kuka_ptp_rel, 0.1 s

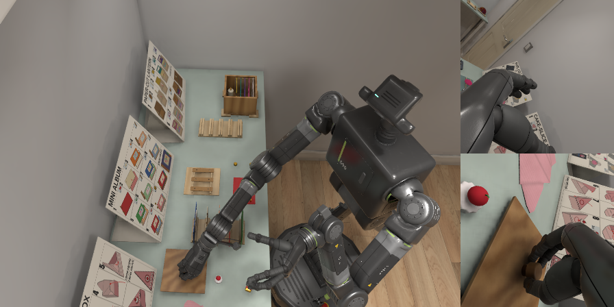R joints 49 1 -45 54 14 -45 -26, 670 -27 35, 48 -34 -81, 58 82 0, 19, tips 15 29 124, 24 63 125, 6 62 125, -10 40 63, -21 39 57. L joints 46 16 -19 129 -14 -85 114, 538 191 495, 90 -43 0, -43 -90 -5, 96, tips 15 12 123, 21 -106 124, 4 -106 125, -13 -107 122, -28 -104 102. Torso joints 338. Base. Camera 746 507 1393, -25 -56 -79, -92 40 1

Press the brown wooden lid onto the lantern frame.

R: PTP_REL {A1 0.75, A2 0.59, A3 0.38, A4 2.78, A5 0.66, A6 -3.02, A7 -0.14}
R: GRIP(3.7)
R: SET_thumb({thumb_x -0.7, thumb_y -2.5, thumb_z 0.9})
R: SET_middle({middle_x 0.1, middle_y 0.9, middle_z 0.7})
